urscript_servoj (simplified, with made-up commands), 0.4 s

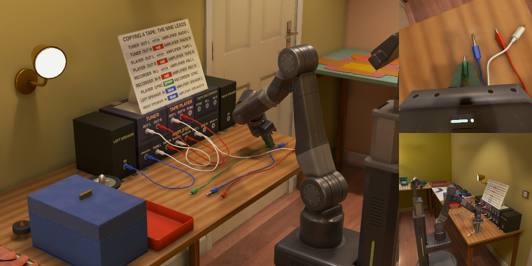R joints 14 26 100 -35 61 111, 432 -261 816, -14 -48 -87, -96 28 0, 11. Torso joints 242. Base. Camera -775 1728 1738, 58 -74 -35, -79 -62 -1
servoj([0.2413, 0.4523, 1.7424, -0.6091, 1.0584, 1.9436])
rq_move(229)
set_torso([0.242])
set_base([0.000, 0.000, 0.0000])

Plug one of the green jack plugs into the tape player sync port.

servoj([0.2211, 0.3858, 1.7344, -0.6045, 1.0662, 1.8028])
rq_move(254)
set_base([0.000, 0.000, 0.0002])
